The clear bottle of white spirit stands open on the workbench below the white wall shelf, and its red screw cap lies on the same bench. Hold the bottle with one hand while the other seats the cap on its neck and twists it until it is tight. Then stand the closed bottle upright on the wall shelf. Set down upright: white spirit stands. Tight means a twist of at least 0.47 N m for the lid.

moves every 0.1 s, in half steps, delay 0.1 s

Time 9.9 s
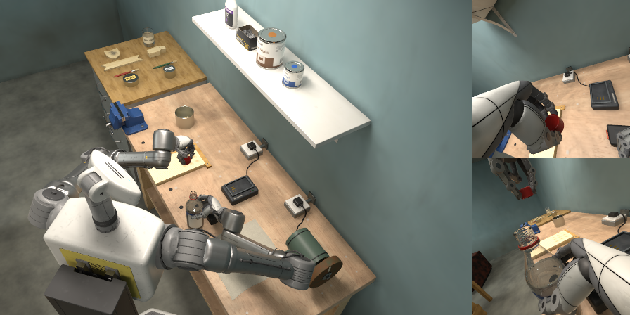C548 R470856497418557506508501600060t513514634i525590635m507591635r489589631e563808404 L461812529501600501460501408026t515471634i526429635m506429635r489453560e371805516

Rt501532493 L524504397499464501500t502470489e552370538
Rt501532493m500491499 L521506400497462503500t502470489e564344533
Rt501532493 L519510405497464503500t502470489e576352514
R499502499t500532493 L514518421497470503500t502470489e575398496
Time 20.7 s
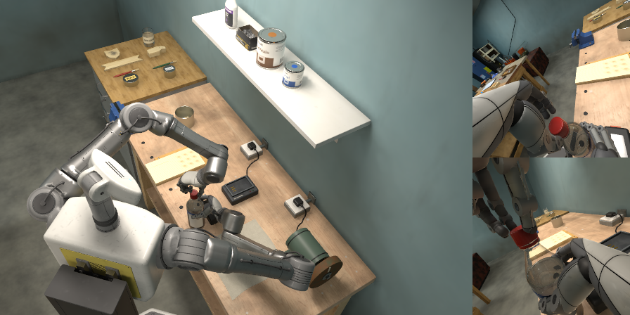C548 R470856498418557508510501599059t513515634i526589636m507592635r489590631e563808403 L469824498500600500592500461045t514480634i524418636m506420635r489456566e424727499

Rt497531493 L487438516501480499500i501497500r500500504
R496494499t497531493 L480452525501468499500
R496484499t497531493 L476468538501462499500
R497468500t497531493 L473480544501462499500r500500501
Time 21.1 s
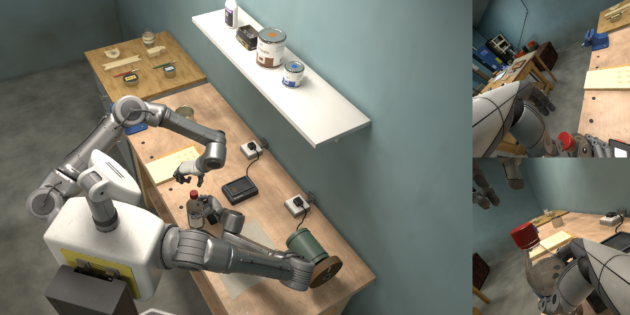C548 R470856498418557508510501599059t513515634i526589636m507592635r489590631e563808403 L467812503500600501597500478055t513485634i525414635m507414635r489456571e419721500

R500442500t497531493m501489498 L470490547501462499500
R504416501t497531493 L469496545501462499500
R513398510t497531493 L469498548503462497500
R523394520t497531493 L469500548503462497500
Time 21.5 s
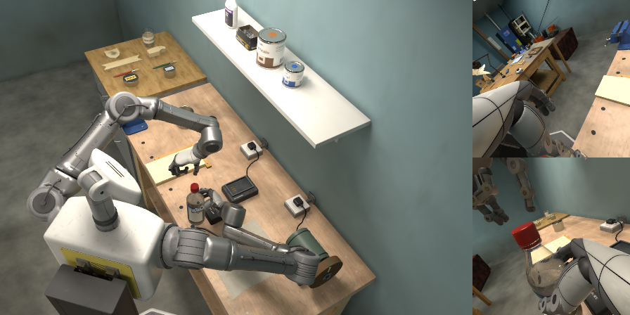C548 R471843499418557508510501599059t513515634i526589636m507592635r489590631e566801405 L461810513501600502600499506055t513485634i525414635m507414635r489456571e412723506

R537398531t497531493 L469500548503462497500e473514521
R547404538t497531493 L469498548504462496500e472512520
R552408541t497531493i498485498 L470498547504462493500e470514521
R554410543501502499500t497531493 L469498545504462493500
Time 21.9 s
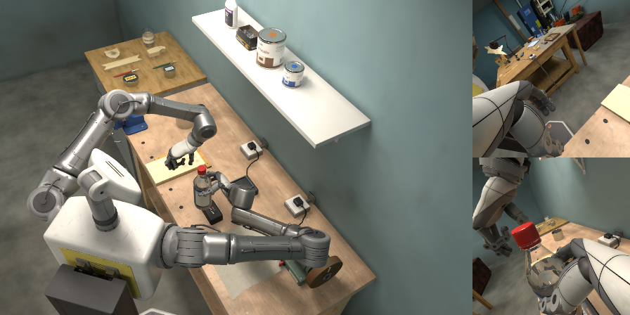C548 R479823506418557508510501600059t513515634i526589636m507592635r489590631e572779410 L455811524503600505594496533055t513485634i525414635m507414635r489456571e405725511

R555410541501510499500t497531493 L467498547504462493500
R555410538500516500500t496531493 L469498545504462493500
R552406530500520500500t496531493 L469498545504462493500
R549402521501522499500t496531493 L469498545504464493500
